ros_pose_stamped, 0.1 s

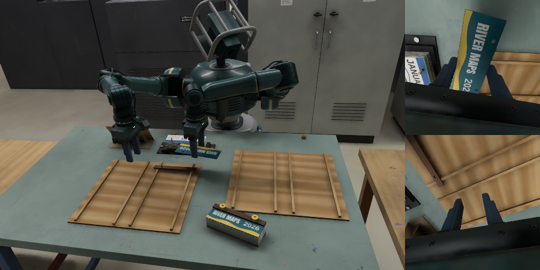R 531 -226 128, 1 0 -100, 99 -17 1, 36. L 427 -30 92, 0 -1 -100, 98 -17 0, 55. Base. Camera 1319 209 696, -84 -20 -51, -20 98 -7
right_pose: {position: {x: 0.5310, y: -0.2262, z: 0.1280}, orientation: {x: 0.765, y: 0.644, z: 0.004, w: 0.001}}
right_gripper: {position: 0.0361}
left_pose: {position: {x: 0.4270, y: -0.0302, z: 0.0915}, orientation: {x: 0.766, y: 0.642, z: -0.002, w: 0.005}}
left_gripper: {position: 0.0551}
base: {forward: 0.0000, left: 0.0000, turn_left: 0.000}

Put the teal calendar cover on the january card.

right_pose: {position: {x: 0.5308, y: -0.2264, z: 0.1281}, orientation: {x: 0.765, y: 0.644, z: 0.004, w: 0.001}}
left_pose: {position: {x: 0.4268, y: -0.0301, z: 0.0916}, orientation: {x: 0.766, y: 0.642, z: -0.002, w: 0.005}}
left_gripper: {position: 0.0491}
base: {forward: -0.0116, left: -0.0106, turn_left: 0.014}
